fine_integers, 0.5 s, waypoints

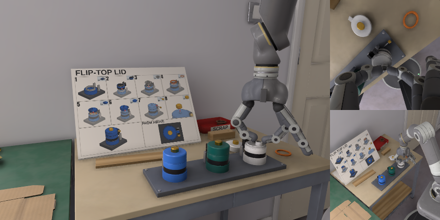R 478 -213 76, 0 0 -100, -81 -58 0, 9, tips 0 -18 159, 30 111 168, 0 15 161, -30 111 168. Base. Camera 93 319 303, 84 -50 -22, -51 -86 0
47820,-21289,7647,27921,-14376,-45,904,0,-1753,15861,3034,11056,16830,0,1481,16149,-3034,11080,16805,0,0,0

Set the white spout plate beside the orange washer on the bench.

47830,-21279,8281,27910,-14375,-46,0,0,279,14521,3034,10038,17375,0,-1819,13643,-3034,9949,17456,17,1,0
